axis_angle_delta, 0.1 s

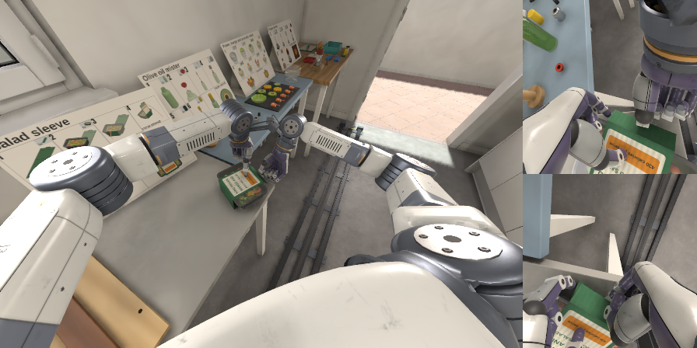R 496 -183 811, -19 87 -46, 10 -45 -89, 0, tips 21 44 80, 17 48 125, 6 44 74, -10 40 66, -22 39 59. L 535 -153 836, -36 17 -92, -83 39 40, 36, tips 15 -12 125, 15 -82 126, 7 -43 74, -10 -40 66, -21 -39 59. Base. Camera 120 -30 1304, 60 -26 -76, -40 -92 0

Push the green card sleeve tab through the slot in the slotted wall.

right position: 0.0 0.0 -0.1; rotation: -0.94 0.34 0.04 0.1; thumb: 0.0 0.0 0.0; index: 0.0 -0.1 0.0; middle: 0.0 0.0 0.0; ring: 0.0 0.0 0.0; little: 0.0 0.0 0.0
left position: -0.2 0.0 -0.2; rotation: -0.40 -0.84 -0.37 6.2; gripper: 2.1; thumb: 0.4 -0.5 0.0; index: 0.0 0.1 0.0; middle: 0.0 0.0 0.0; ring: 0.0 0.0 0.0; little: 0.0 0.0 0.0
base: 0.0 0.0 0.0
